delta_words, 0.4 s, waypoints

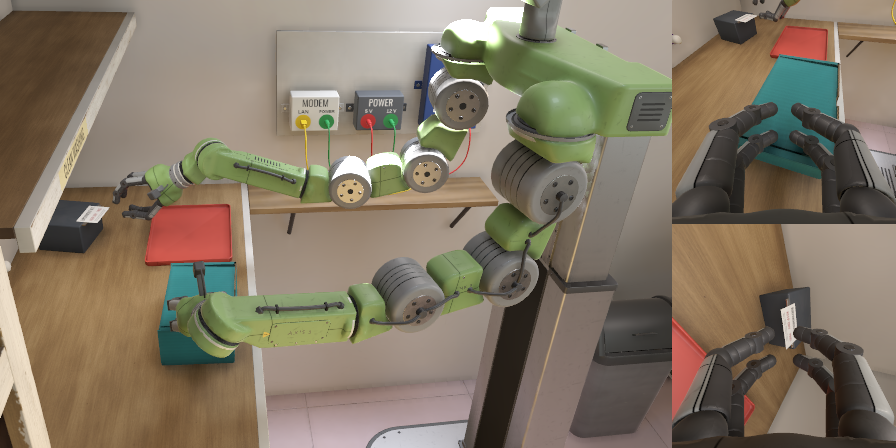R -453 736 1319, -85 53 7, -52 -84 14, 20, tips 19 -18 147, 18 18 146, -18 18 146, -18 -18 146. L -223 740 943, -33 51 79, 93 3 37, 14, tips 18 15 147, 18 -15 147, -18 -15 146, -18 15 147. Base. Camera 851, 2 50 86, 100 -5 0

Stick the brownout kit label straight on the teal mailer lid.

R left 24 down 17 away 7 tipaway 5 ccw 4 tipleft 1 open 1t500500500i500500500m500500500r500500500 L down 3 away 1 tipaway 0 open 1t500501500i500500500m500500500r500500500 B500500500
